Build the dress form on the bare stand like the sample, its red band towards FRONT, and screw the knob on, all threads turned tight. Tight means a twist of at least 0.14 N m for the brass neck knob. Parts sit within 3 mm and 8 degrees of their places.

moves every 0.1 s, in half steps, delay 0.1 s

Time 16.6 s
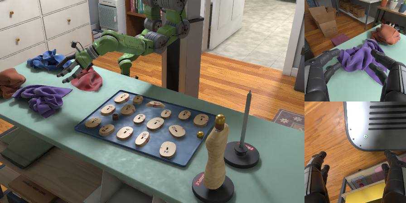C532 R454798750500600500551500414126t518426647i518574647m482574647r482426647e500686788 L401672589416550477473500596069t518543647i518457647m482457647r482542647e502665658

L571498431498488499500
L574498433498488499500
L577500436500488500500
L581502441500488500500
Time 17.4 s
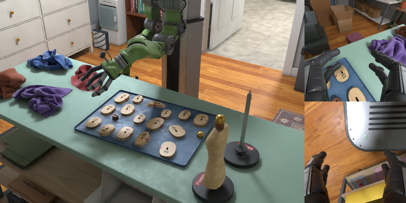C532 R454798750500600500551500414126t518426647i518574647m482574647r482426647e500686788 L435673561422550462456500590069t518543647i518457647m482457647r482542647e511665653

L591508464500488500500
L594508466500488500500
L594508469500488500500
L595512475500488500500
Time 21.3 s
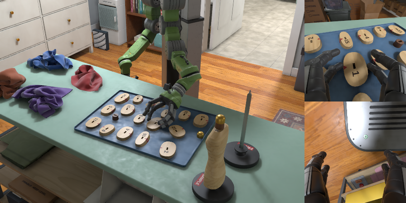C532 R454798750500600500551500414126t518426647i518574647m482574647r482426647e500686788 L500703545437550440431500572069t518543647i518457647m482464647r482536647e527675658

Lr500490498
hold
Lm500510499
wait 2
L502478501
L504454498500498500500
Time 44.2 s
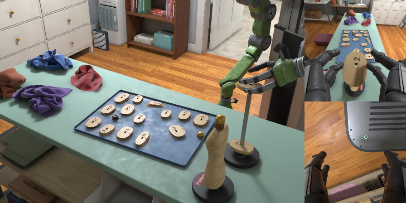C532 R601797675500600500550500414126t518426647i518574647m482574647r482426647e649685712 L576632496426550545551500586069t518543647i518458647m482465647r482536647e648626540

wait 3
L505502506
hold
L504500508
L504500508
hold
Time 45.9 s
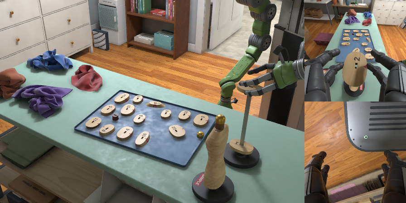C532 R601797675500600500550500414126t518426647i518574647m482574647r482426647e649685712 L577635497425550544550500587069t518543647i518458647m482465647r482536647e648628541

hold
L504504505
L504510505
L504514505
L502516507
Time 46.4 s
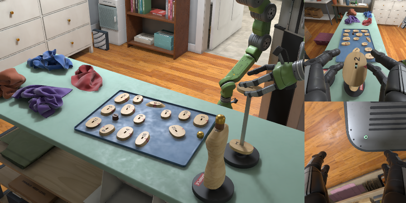C532 R601797675500600500550500414126t518426647i518574647m482574647r482426647e649685712 L577636497425550543550500587069t518543647i518458647m482465647r482536647e648629541

L502518507
L504520508
L504524508
L502534507
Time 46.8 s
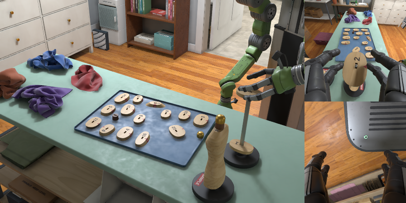C532 R601797675500600500550500414126t518426647i518574647m482574647r482426647e649685712 L577639497425550544550500587069t518543647i518458647m482465647r482536647e648632542

L502552507
L504568505
L504586505
L502598507
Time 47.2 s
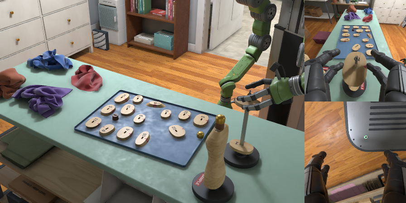C532 R601797675500600500550500414126t518426647i518574647m482574647r482426647e649685712 L577650497425550544550500587069t518543647i518458647m482465647r482535647e649638543

L502602507
Re486502502 L502602507e497550488
L504602508e499546489
Re488504503 L504598508e497538488
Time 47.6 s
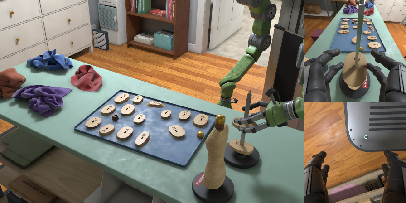C532 R601797675500600500550500414126t518426647i518574647m482574647r482426647e648684712 L576673497425550544550500586069t518543647i518458647m482465647r482535647e649651545

L504574508
L502544507
L502522507
L502510507
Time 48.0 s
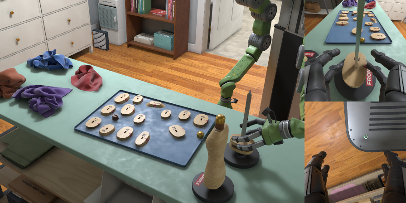C532 R601797675500600500550500414126t518426647i518574647m482574647r482426647e649684712 L577689497425550544550500586069t518543647i518458647m482465647r482535647e650658545

L502504507
L502502507
hold
hold
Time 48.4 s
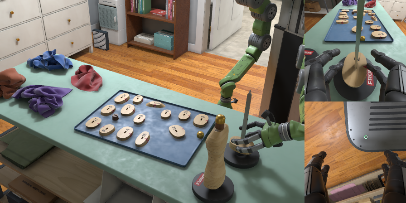C532 R601797675500600500550500414126t518426647i518574647m482574647r482426647e649684712 L576691497425550544550500586069t518543647i518458647m482465647r482535647e650659545

Lm500508499r500492499
Lm500503500r500497500
Lm500499500r500501500
Lt500502500i500498500m500499500r500501500
Lt500503500i500497500m500498500r500502500
Lt500504500i500496500m500498500r500502500
Lt500506500i500494500m500493500r500507500
Lt500510500i500490500m500485500r500515500
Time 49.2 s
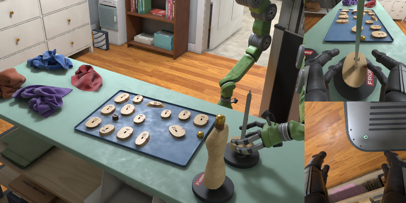C532 R601797675500600500550500414126t518426647i518574647m482574647r482426647e649685712 L576691497425550544550500587074t518545647i518456647m482462647r482538647e650659545

Lm500485500r500515500
Lt500503500i500495500
Lm500496499
hold
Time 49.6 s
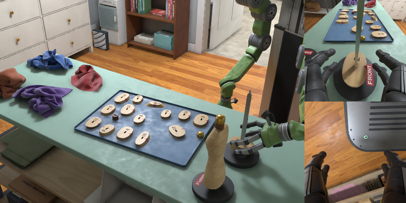C532 R601797675500600500550500414126t518426647i518574647m482574647r482426647e649685712 L576691497425550544550500587092t518554647i518447647m482447647r482552647e650659545

hold
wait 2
L506498505
L510496503
L520492497
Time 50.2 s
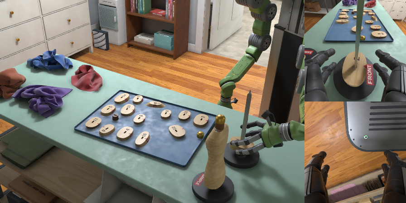C532 R601797675500600500550500414126t518426647i518574647m482574647r482426647e649685712 L577691497425550544550500586091t518553647i518446647m482447647r482554647e650659545

L533484490
L546464483
L549440482
L524420498
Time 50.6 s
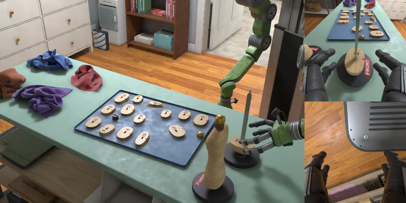C532 R601797675500600500550500414126t518426647i518574647m482574647r482426647e649685712 L584685492425550543550500587091t518553647i518446647m482446647r482554647e652655543

L494408518
L476404527
L472404529500500500500
L470406532e482464494
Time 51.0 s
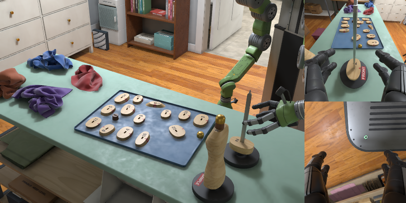C532 R601797675500600500550500414126t518426647i518574647m482574647r482426647e649685712 L583665495425550543550500587091t518553647i518446647m482446647r482554647e653647543

L470408535500498500500e480466493
L469408537e478464493
L468410541
L465414546
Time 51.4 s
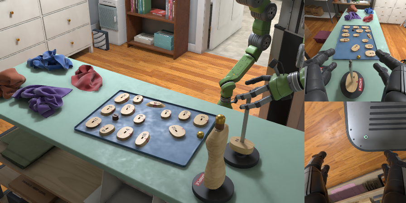C532 R601797675500600500550500414126t518426647i518574647m482574647r482426647e648684711 L575645501424550542548500588091t518553647i518446647m482446647r482554647e649639546

L462418549502498501500
L458428558
L456440567500498500500
L453466577500498500500
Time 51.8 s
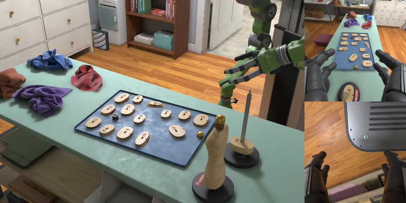C532 R601797675500600500550500414126t518426647i518574647m482574647r482426647e648684711 L566628512424550541547500588091t518553647i518446647m482446646r482554647e645632550

L451498583499496502500
L457534578
Re486502502 L466560570500498500500e488566531
L474578560
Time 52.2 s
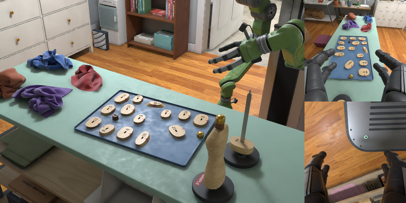C532 R601797675500600500550500414126t518426647i518574647m482574647r482426647e648684711 L556630528423550539545500589091t518553647i518446647m482446647r482554647e641638559

Re491510505 L480588555502500501500e495534509
Re490510507 L484592551e507564530
L487594546499496502500
L488596541
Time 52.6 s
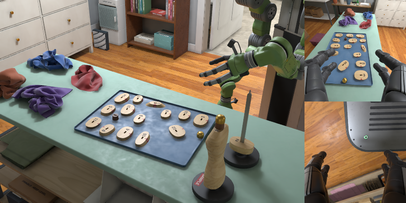C532 R601797675500600500550500414126t518426647i518574647m482574647r482426647e649685712 L551649539422550538544500590091t518553647i518446647m482446647r482554647e642653569

L491598538
L492598537
L494598534
L495600529500498500500
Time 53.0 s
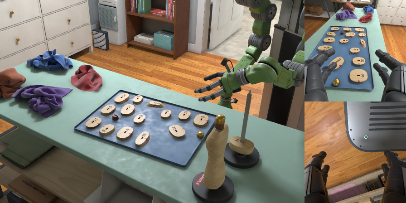C532 R601797675500600500550500414126t518426647i518574647m482574647r482426647e649685712 L549670547422550537543500590091t518553647i518446647m482446647r482554647e646666578

L498596526
L499580522
L499562514
L500542510
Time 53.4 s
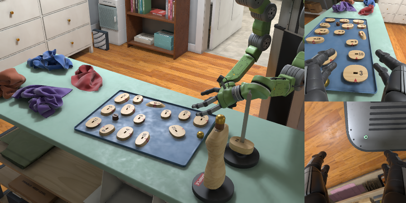C532 R601797675500600500550500414126t518426647i518574647m482574647r482426647e648685712 L548689551422550537543500590091t518553647i518446647m482446646r482554647e650674584

L501526506
L502512504
hold
hold
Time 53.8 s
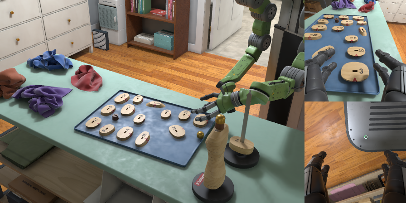C532 R601797675500600500550500414126t518426647i518574647m482574647r482426647e648685712 L548694552422550537543500590091t518553647i518446647m482446647r482554647e650676585

hold
L499514504
L499528504
L499532504
L502528504
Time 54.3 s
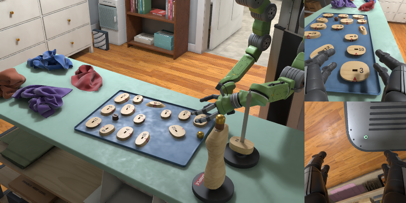C532 R601797675500600500550500414126t518426647i518574647m482574647r482426647e648685712 L547697552422550537543500590091t518553647i518446647m482446646r482554647e651677586

L502522504
L502516504
L502510504
L502508504
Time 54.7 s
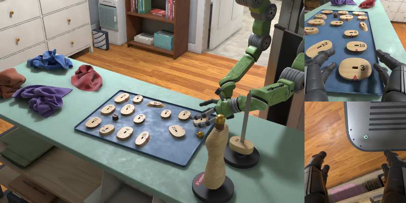C532 R601797675500600500550500414126t518426647i518574647m482574647r482426647e648685712 L547702552422550537543500590091t518553647i518446647m482446646r482554647e651679586

hold
hold
hold
L502482504
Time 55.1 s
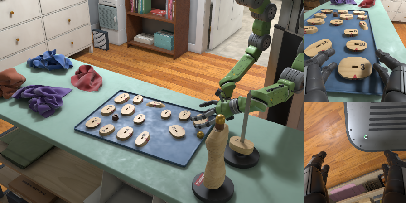C532 R601797675500600500550500414126t518426647i518574647m482574647r482426647e648685712 L547703552422550537543500590091t518553647i518446647m482446646r482554647e651679586

L502464504
L500460503
L500466503
L500480503
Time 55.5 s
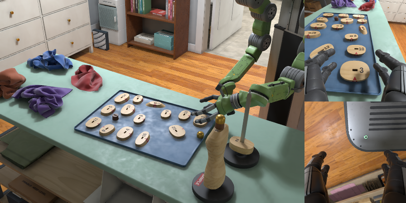C532 R601797675500600500550500414126t518426647i518574647m482574647r482426647e648685712 L547696552421550537542500591091t518553647i518446647m482446646r482554647e651677586

hold
hold
hold
L502514504
L502526504500498500500
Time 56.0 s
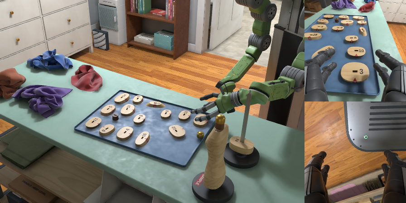C532 R601797675500600500550500414126t518426647i518574647m482574647r482426647e648685712 L547694552422550537543500590091t518553647i518446647m482446647r482554647e650676585

L502532504
L502530504
L502522504
L502516504
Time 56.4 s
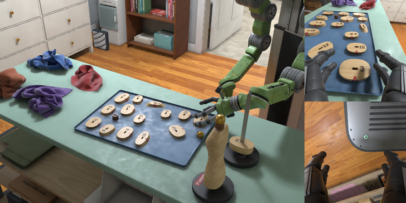C532 R601797675500600500550500414126t518426647i518574647m482574647r482426647e648685712 L547700552421550536542500591091t518553647i518446647m482446646r482554647e651678586

L502510504
L500506503
hold
hold
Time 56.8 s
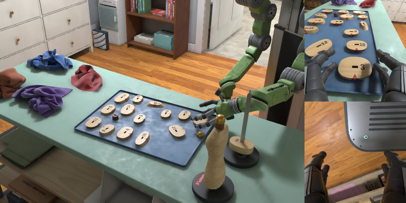C532 R601797675500600500550500414126t518426647i518574647m482574647r482426647e648685712 L547703552421550536542500591091t518553647i518446647m482446646r482554647e651679586

hold
L502482504
L502464504
L502460504
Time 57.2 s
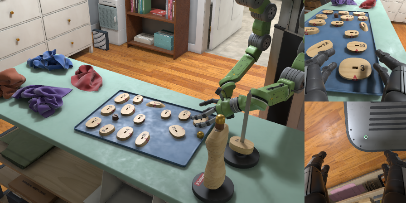C532 R601797675500600500550500414126t518426647i518574647m482574647r482426647e648685712 L547700552421550536542500591091t518553647i518446647m482446646r482554647e651678586

L502466504
L500480503
hold
hold
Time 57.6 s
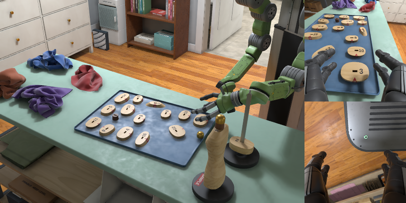C532 R601797675500600500550500414126t518426647i518574647m482574647r482426647e648685712 L547694552421550536542500591091t518553647i518446647m482446646r482554647e651676586

L502514504
L502526504
L502530504
L500528503
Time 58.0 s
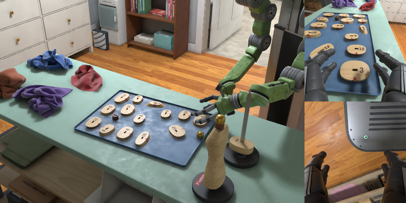C532 R601797675500600500550500414126t518426647i518574647m482574647r482426647e648685712 L547698552421550536542500591091t518553647i518446647m482446646r482554647e651677586

L500522503
L502518504
L502512504
hold
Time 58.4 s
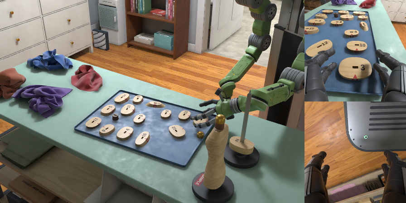C532 R601797675500600500550500414126t518426647i518574647m482574647r482426647e648685712 L547702552421550536542500591091t518553647i518446647m482446646r482554647e651679586

L502502504
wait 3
Lm500511501r500489501
hold
Lm500511501r500489501
